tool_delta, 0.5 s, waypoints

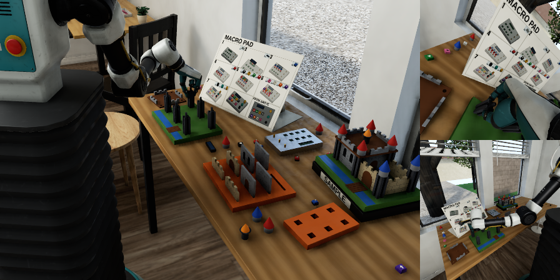R -76 647 1498, 0 100 -1, 91 0 42, 7, tips 15 31 124, 16 61 125, 6 45 63, -10 42 56, -22 41 51. Base. Camera 728, 0 50 87, 100 0 0

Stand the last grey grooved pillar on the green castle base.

R500500504500500500493t503517495i502483494m500500500r500501500l500500500 B500500500
